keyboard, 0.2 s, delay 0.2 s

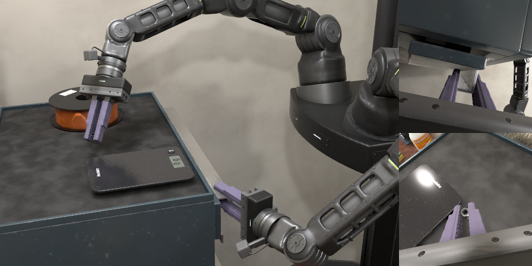R -259 503 1170, -21 77 -61, -95 0 32, 13. L 36 601 1058, -58 0 82, 0 -100 0, 24. Camera 665, -1 39 92, 100 2 0

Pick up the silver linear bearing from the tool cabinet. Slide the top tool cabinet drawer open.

R> d37 r2 w10 x13 L> d44 w12 x24
